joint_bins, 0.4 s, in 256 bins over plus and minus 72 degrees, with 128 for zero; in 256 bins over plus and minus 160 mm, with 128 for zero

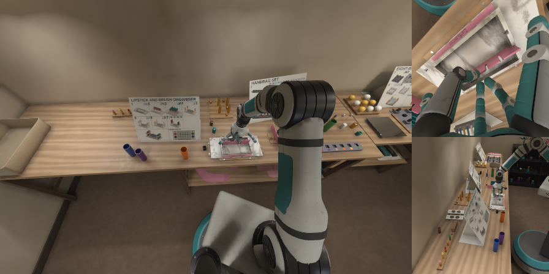R joints -24 43 101 0 35 -2, 559 221 886, 1 1 -100, 91 42 1, 15, tips 0 -15 146, 108 -35 133, 10 13 147, -9 13 147, -108 -35 133. Torso joints 742. Base. Camera 8 214 1676, 52 20 -83, 36 -93 0

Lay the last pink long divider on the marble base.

128 127 128 128 129 130 23 128 128 128 129 128 127 127 127 127 128 128 128 127 128 127 128 128 128 128
